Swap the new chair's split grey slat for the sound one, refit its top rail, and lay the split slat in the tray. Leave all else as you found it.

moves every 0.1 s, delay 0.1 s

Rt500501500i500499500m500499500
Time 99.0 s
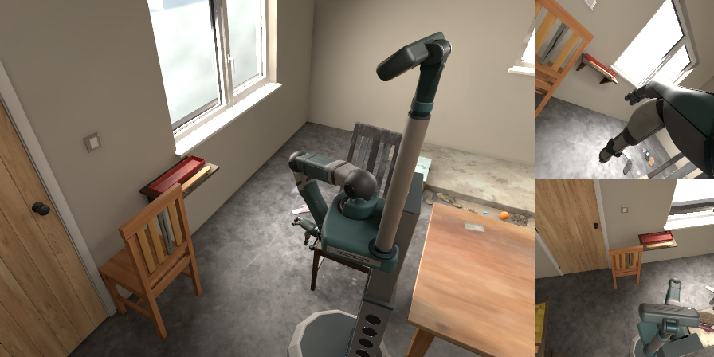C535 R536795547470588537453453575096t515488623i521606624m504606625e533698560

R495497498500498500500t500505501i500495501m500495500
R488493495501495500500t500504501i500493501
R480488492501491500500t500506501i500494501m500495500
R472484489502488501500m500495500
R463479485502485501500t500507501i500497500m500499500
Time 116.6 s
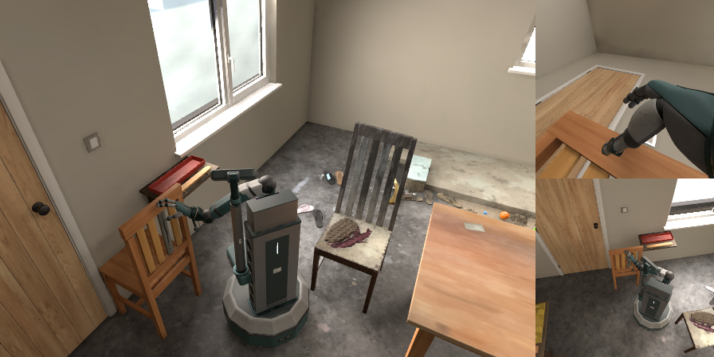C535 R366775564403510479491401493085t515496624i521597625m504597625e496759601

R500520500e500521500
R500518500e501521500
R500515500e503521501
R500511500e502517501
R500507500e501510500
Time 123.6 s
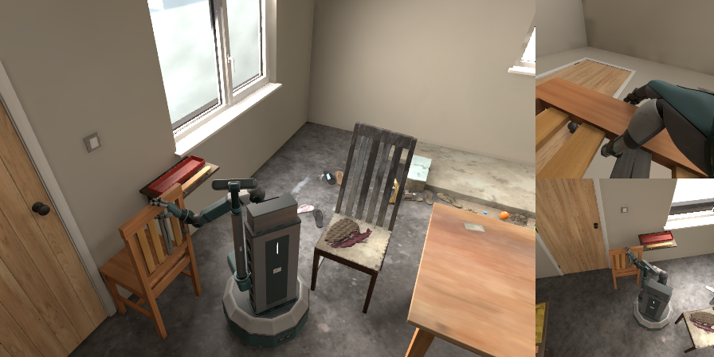C535 R350783578400500491500400495091t516494624i521601626m504600625e482773598

Rt500503500
hold
hold
Rt499505500i500496500m500495500
Rt499506500
Rt500506500m500495500
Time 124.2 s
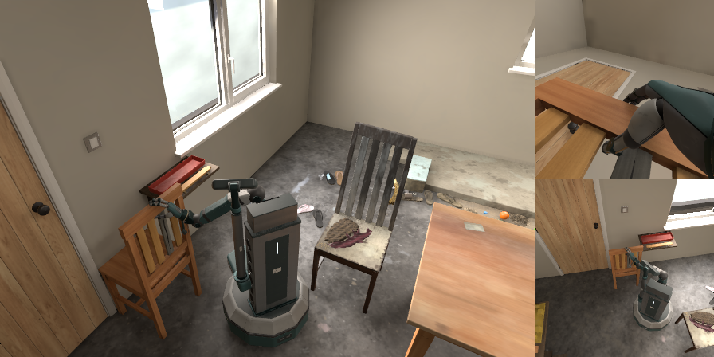C535 R350783578400500491500400495081t515499624i521595626m504595625e482773598

Rt500506500i500497500m500495500
Rt500506500i500496500m500495500
Rt500506500m500495500
Rt500501500i500496500m500501500
Rt501515499i500492500m500495499
Rt502531496i500482499m500489499
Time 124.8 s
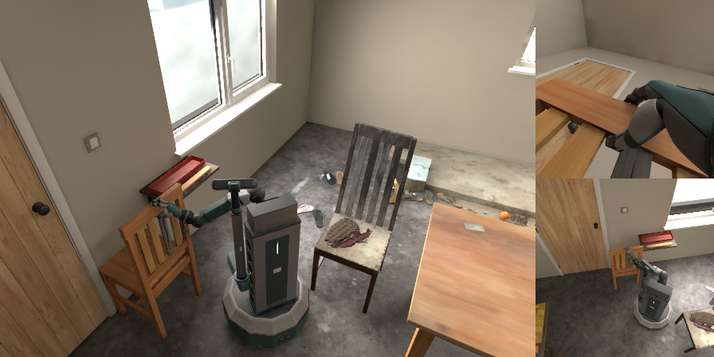C535 R350783578400500491500400495065t515508624i521589625m504588625e482773598

Rt503543490i500473497m500484497
Rm500485498
R500497500t503543489i499471496m500483497
R500495500
R501493500
R501492500
R500492500
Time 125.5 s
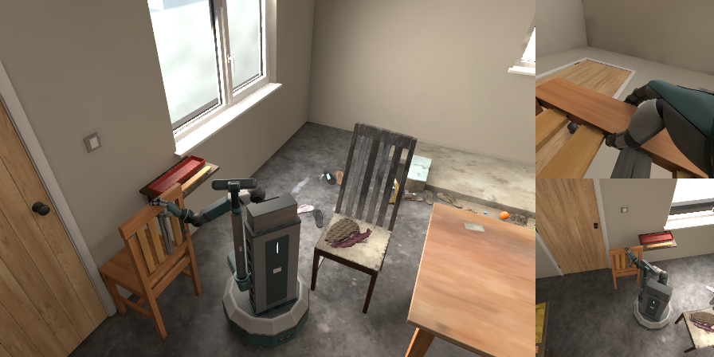C535 R350781578400501491500400495063t516508625i520587625m504586625e482773598

R500492500
R501491500t502545488i500474497m501486498
R501491499
R501491499
R501499500i501478497m501489499
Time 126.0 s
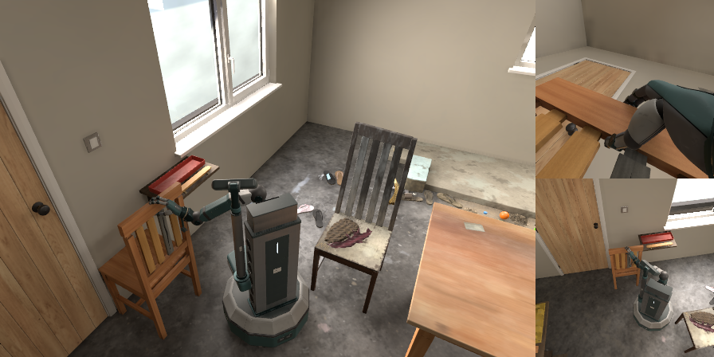C535 R350778578400501491500400496063t516505624i520584626m504583625e483773598

hold
hold
hold
hold
hold
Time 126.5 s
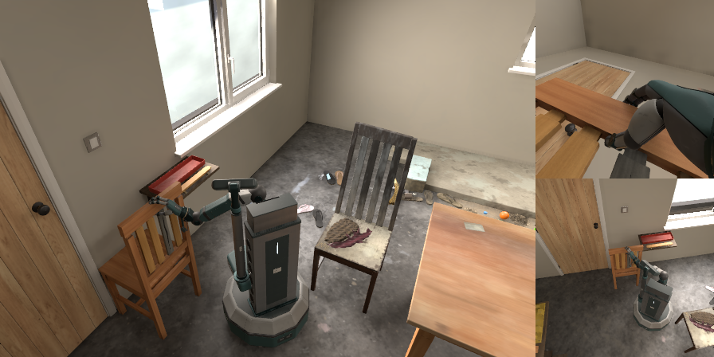C535 R350778578400500491500400496063t516506624i521585626m505584626e483773598

hold
R500502498
R500504498501500500500
R501505499
R501505500
R500505500
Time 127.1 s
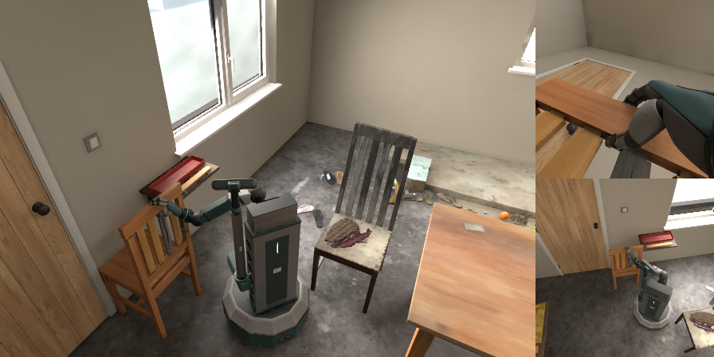C535 R350780578400500491500400495063t515506624i521585626m505585626e483773598

R500505500
R501503499
Rt502547488i499475497m500486497
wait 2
R500499500500500500500
hold
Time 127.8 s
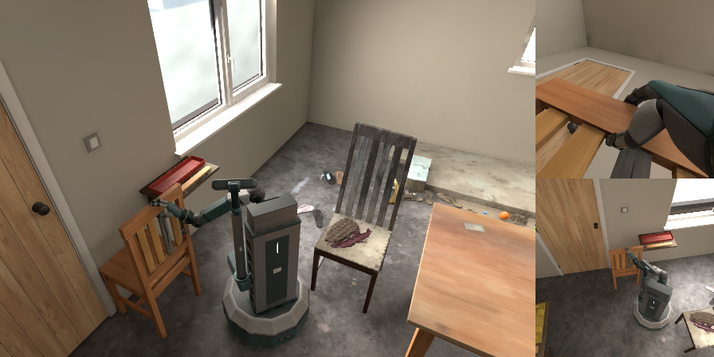C535 R350782578400500491500400495063t515508624i521586626m504586626e481773598

Rt502545489i499473496
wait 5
R500501500t501533494i500481498m500489498
Rt500510500i500495500m500497500
R501501500t500499500i500501500m500501500
R501501500t500496500i500503500m500503500
R501502500t500494499i500505500m500505500
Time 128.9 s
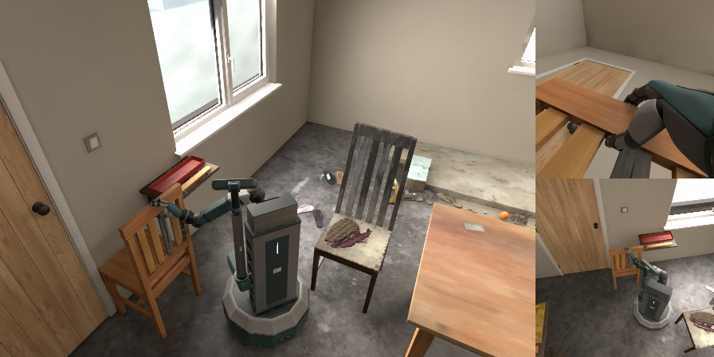C535 R350782578400500491501400495067t516506624i521589625m504588626e481773598

Rt500486499i500511500m500513499
Rt500491500i500511500m500512499
Rt500496501i500506500m500505500
Rt500502501i500497500m500497500
Ri500494500
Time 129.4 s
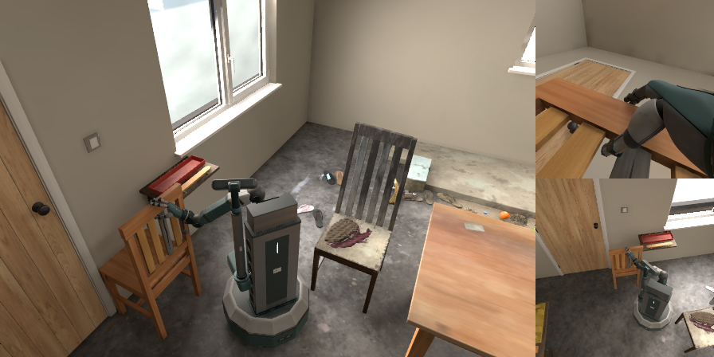C535 R351783578400500491500400495090t515495624i521601626m504600625e482773598

Rt500502500m500497500
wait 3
Rt500504500i500496500m500495500
hold
Rt500504500i500496500m500495500
Rt500504500i500496500m500495500
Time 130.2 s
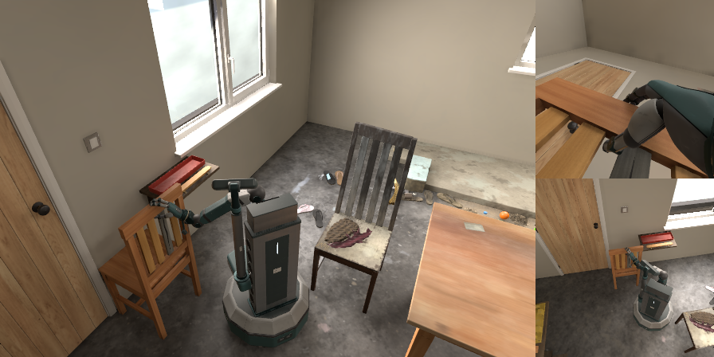C535 R351783578400500491500400495076t516501625i521592626m504593625e482773598

Rt500504500i500496500m500495500
Rt500504500i500501500m499500500
Rt500504500m500501500
Rt500504500
Rt500504500
Rt500504500
Rt500506500i500495500m500497500
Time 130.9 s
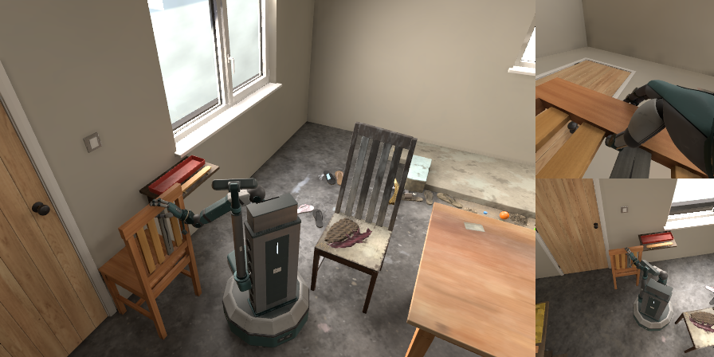C535 R351783578400500491500400495066t516509625i521591625m504590625e482773598

Rt501522497i500485500m500491499
Rt502537492i500475498m500486498
Rt503541490i499473498m500485498
R500498500t503542489i499471497m500482498
R500496500
R500494500t503543488
R500492500m500485498
R500491501
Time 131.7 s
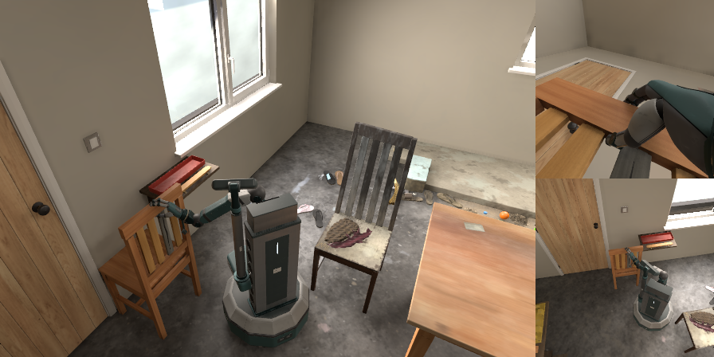C535 R351782578400500491500400495063t516509625i520587626m504587625e482773598

R500492501
R500492500
R500492500
R500492500
R500493500
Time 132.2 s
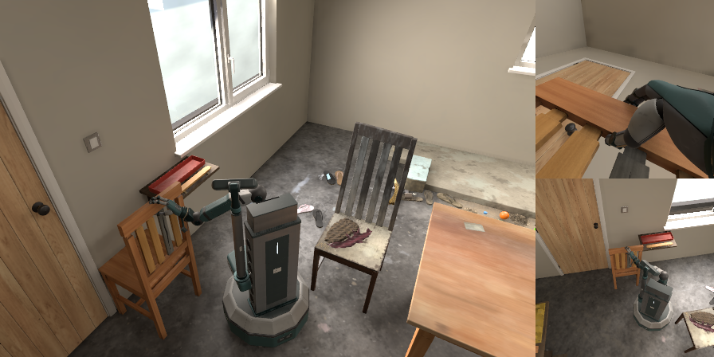C535 R351778578400500491500400495063t517509625i520587626m504587625e483773598

R500493500
R500493499t501545488
R500491499
R500491500
R500492500
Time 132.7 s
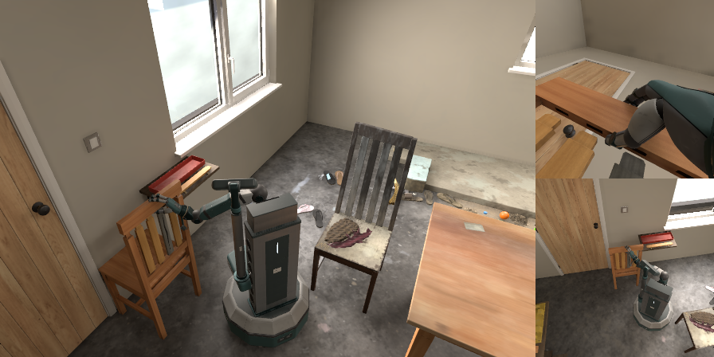C535 R351775578400500491500400496063t517509625i520587626m504587625e485772598

R501494499
R501493499
R501493500
R501493500t501544488
R501493500
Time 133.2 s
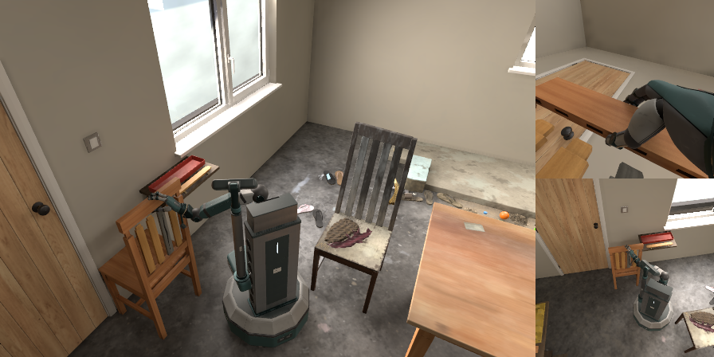C535 R350772578400500491500400495063t516509625i520587626m504587625e486772598

R500493500
hold
hold
hold
hold
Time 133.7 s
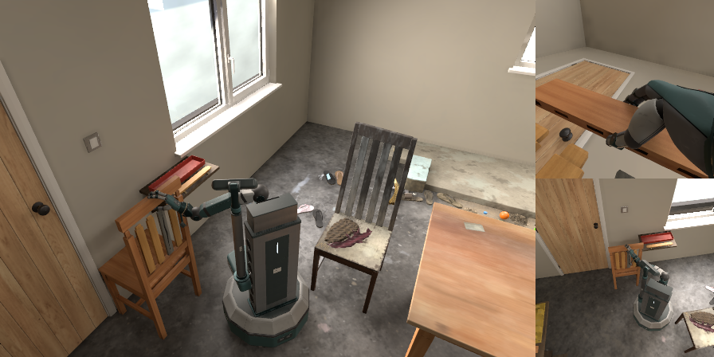C535 R350770578400500491500400495063t515509625i520587626m504587625e486772598

R501499499
hold
hold
hold
R504497494501499500500
R508496488501498499500
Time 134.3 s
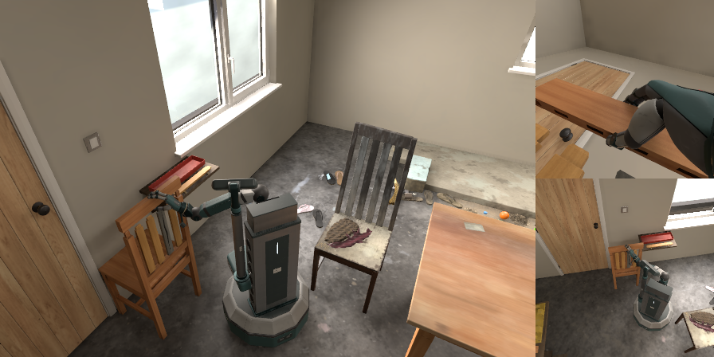C535 R351770578400500491500400495063t515509624i520587626m504587625e486772598

R512497480501496498500
R514501473501494498500
R517505463502492496500
R518510457503491494500
R518519457503490492500
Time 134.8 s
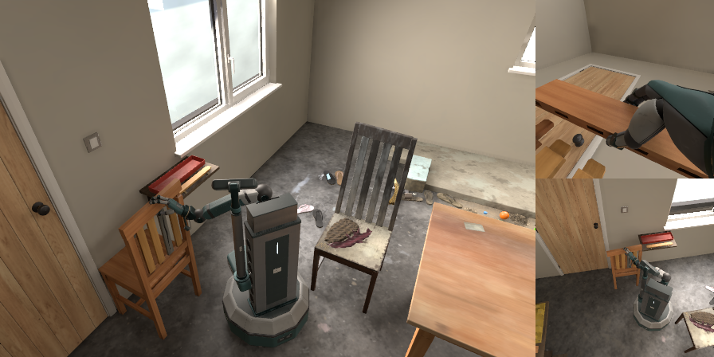C535 R357771566402505483497400493063t515509624i520587626m504587625e492773600

R517528460503490489500
R516536467501490487500
R515543475498491485500
R512548483496492483500
R511549489496494482500
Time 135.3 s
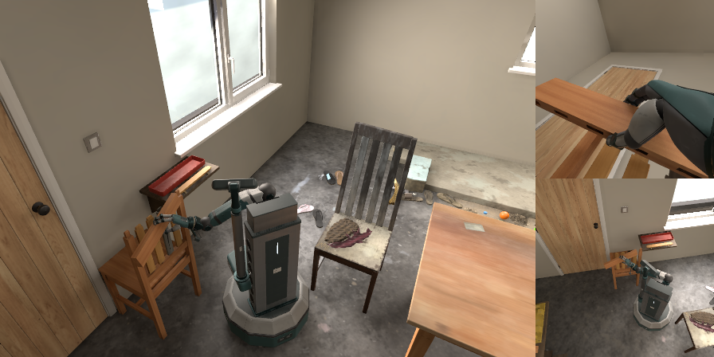C535 R365788548409525467478403489063t514509624i520587626m504587625e496773602

R510551493495495482500
R509551496494496482500
R507551498494497482500
R506551498495498483500
R504552498495499483500
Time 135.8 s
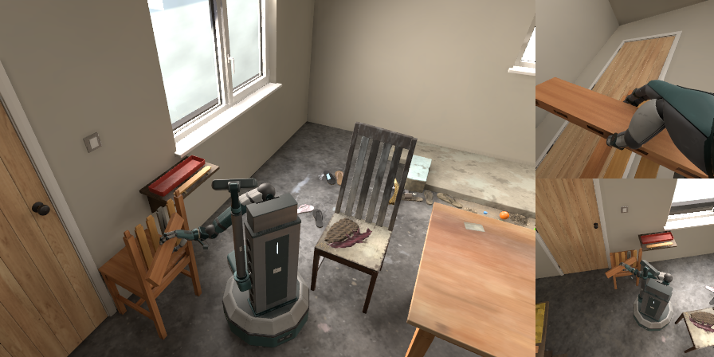C535 R371817544424548456448415495063t514509624i520587626m504587626e494773602

R503552498495500483500
R502553498495500484500
R501553497495500485500t505544488i500474497
R500552496495501486500
R499552496496501486500
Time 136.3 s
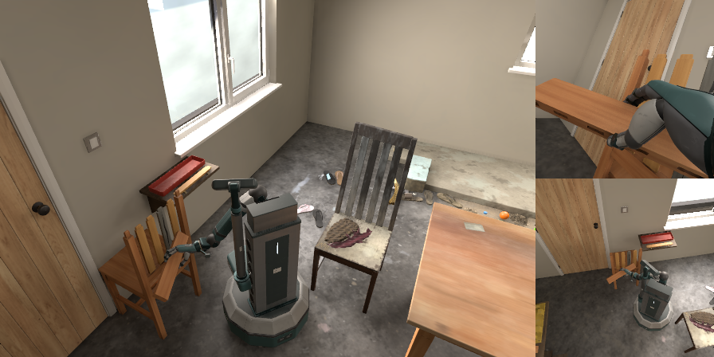C535 R372846542442564450425433501063t513509624i520587626m504587626e482773597

R497553496497501487500
R496552495497501487500
R495552494497501488500
R495552494497502489500
R494552494498502489500
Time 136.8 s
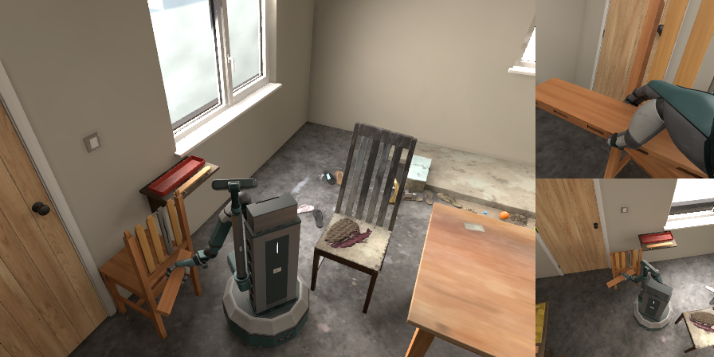C535 R371875539458573447412454507063t514509624i521587626m504587626e461777587

R493552494498502490500
R493552494499502491500
R493552494499502491500t506544488
R493552494499502491500
R493552494499502492500
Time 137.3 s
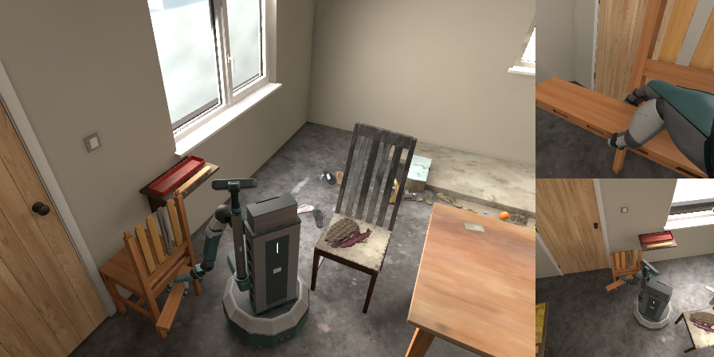C535 R368905535470578445405471511063t514509624i521587626m504588626e438791576

R494552495499502493500
R494552495499502494500
R494552496500501494500
R494552496500501495500
R495552496500501495500
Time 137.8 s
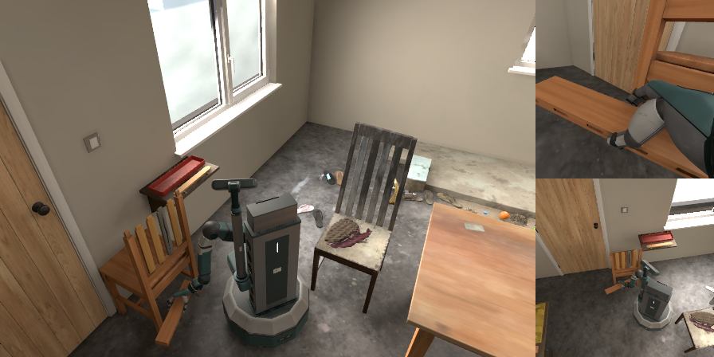C535 R365934531479581445402484514063t515509624i521588626m504588626e422812568

R495552496500501496500
R495552497500501496500
R496552497500501497500
R497545498500501498500
R497538499500501498500
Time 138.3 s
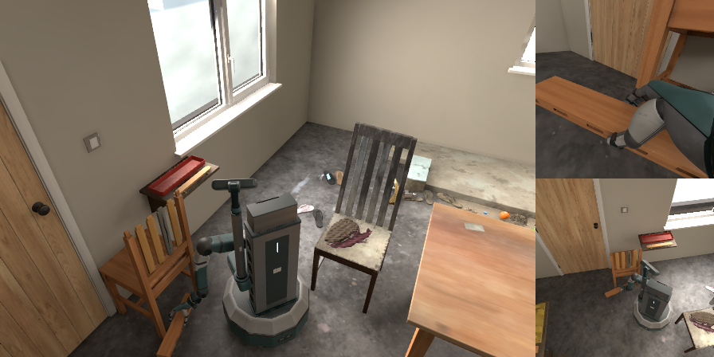C535 R363963529485582445402492516063t515510624i521588626m504588626e412837562

R497528499
R498520500
R499509501500500500500
R499502501
hold
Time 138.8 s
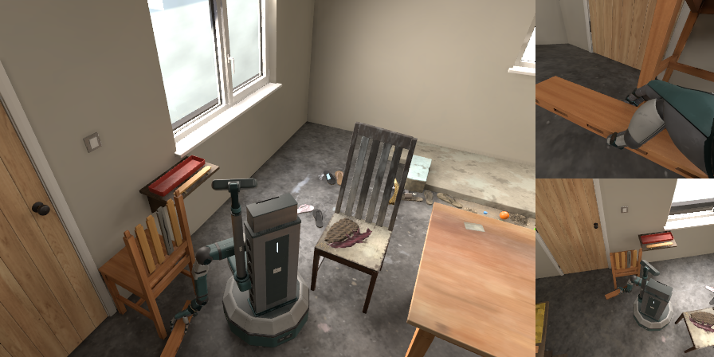C535 R362978528486582445402495517063t515510624i521588626m504588626e410851561

hold
hold
hold
R500497501
hold
hold
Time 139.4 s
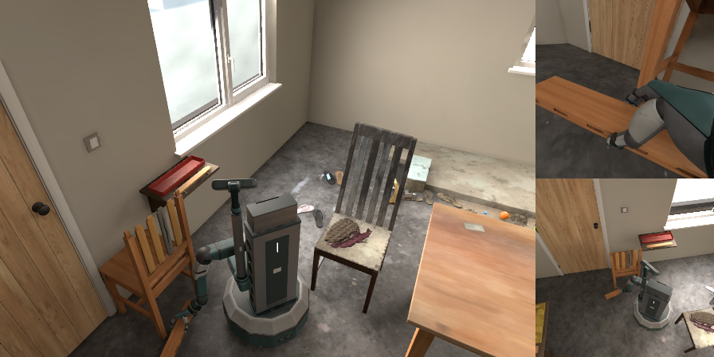C535 R361978528486582445402495517063t515510624i521588626m504588626e410851561

hold
R499508500
R498519500500500499500
R498530500
R497535499500501498500
R497540499
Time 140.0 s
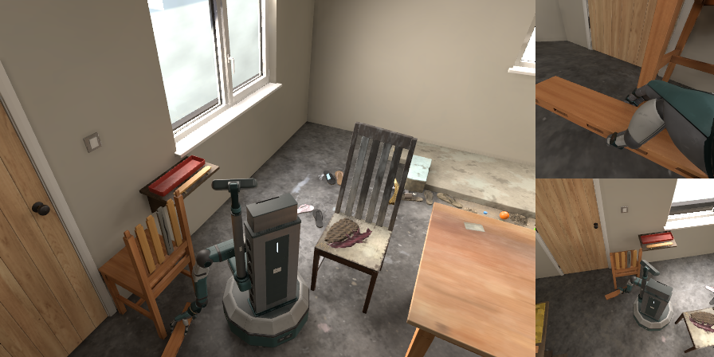C535 R361985528487582445402496517063t515510624i521588626m504588626e410858561

R497540499500500499500
R498535500
R498526501500500499500
R499518501
R499514501
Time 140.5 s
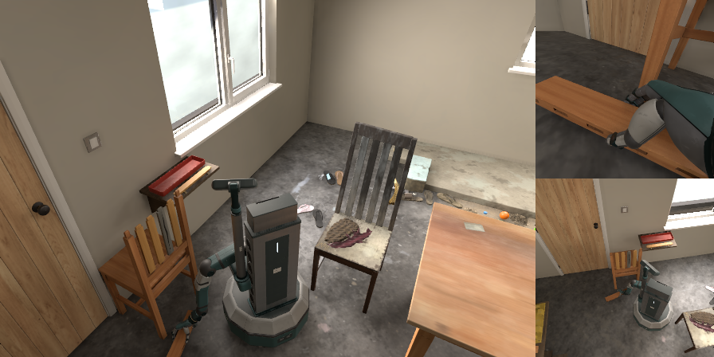C535 R360999526489583445402499517063t515510624i521588626m504588626e413880562

R500509501
R499505502
R499501501
R500499501500500500500
hold
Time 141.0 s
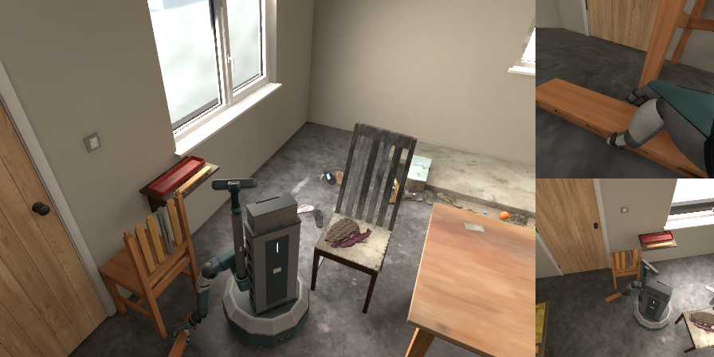C535 R359999527489583445402499518063t515510624i521588626m504588626e413883563

hold
R500500500t504534493i499479498m500488498
Rt501512499i500493500m500496499
Rt500499500i500501500m500501500
Rt500497500i500503500m500503500
Rt500496499i500505500m500505500
Rt500485499i500514499m500514500
Rt500487499i500509500m500509500
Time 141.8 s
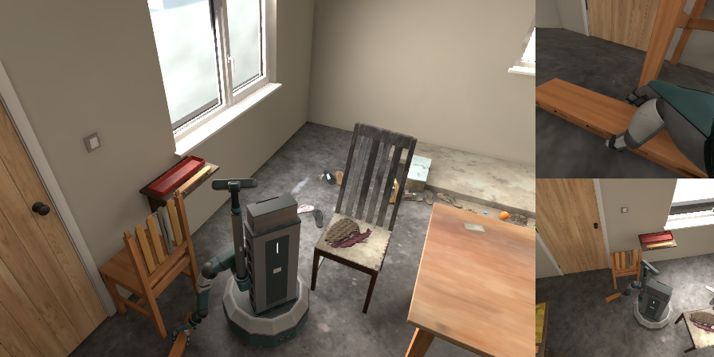C535 R359999527489583445402498518070t515506624i521591626m504591626e413883563

Rt500493500i500503500m500502500
Rt500501500i500495500
Rt500503501
hold
R500499500
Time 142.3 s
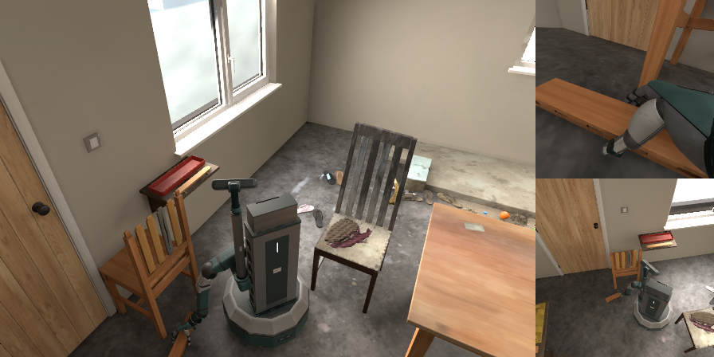C535 R359999527489583445402499518085t515496624i521596625m504597626e413883563

hold
R500497500
R500495500
hold
hold
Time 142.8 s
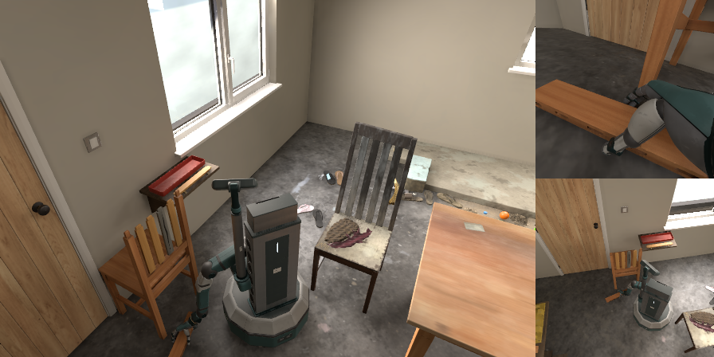C535 R359999527489583445402499518084t515497624i521596625m504597626e413882563

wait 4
R500501500
hold
R500500500
hold
R500499500
R500496500e500496500
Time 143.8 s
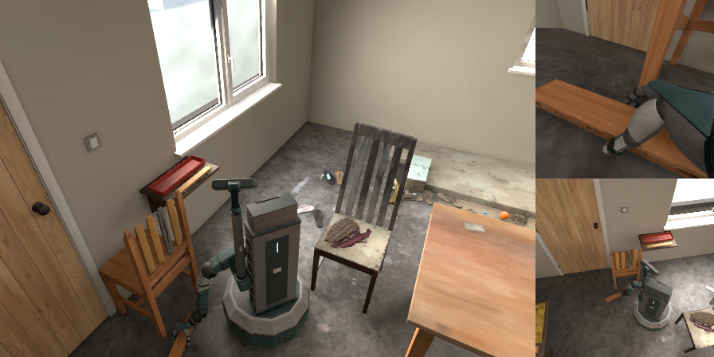C535 R359999527489583445402499518084t515497624i521596625m504597626e413882563

R500490500e500491500
R500484500e500484500
R500478500e499478500
R500473500e498473499
R500476500e499477500
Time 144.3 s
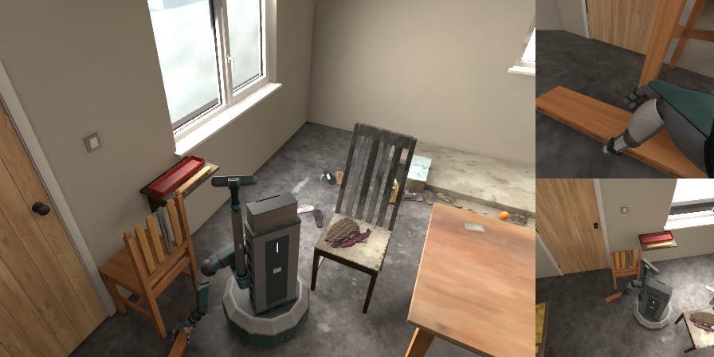C535 R359999527489583445402499518084t515497624i521596625m504597626e413875562

R500478500e500479500
R501478500e500478500
R500477500e500477500
R500479500e500479500
R500479500e500480500
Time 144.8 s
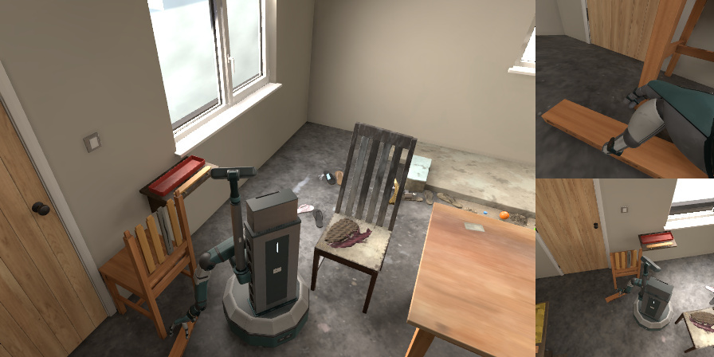C535 R360990527489583445402499518084t515497624i521596625m504597626e413863562

R500478500e500479500
R500478500e500479500
R500480500e500480500
R500481500e500481500
R500481500e501482500
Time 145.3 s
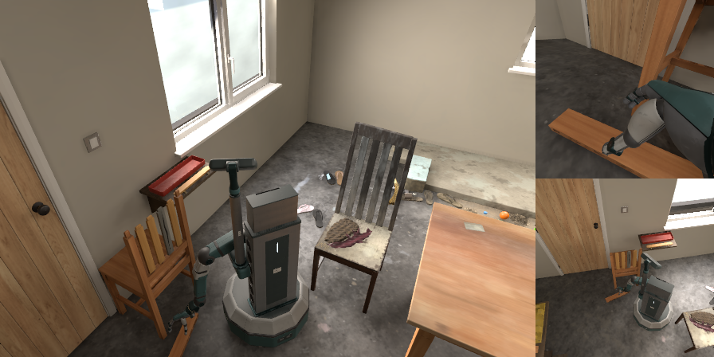C535 R360979527489583445402499518084t515497624i521596625m504597626e413852562

R500485500e502486501
R500491500
R500497500
hold
hold
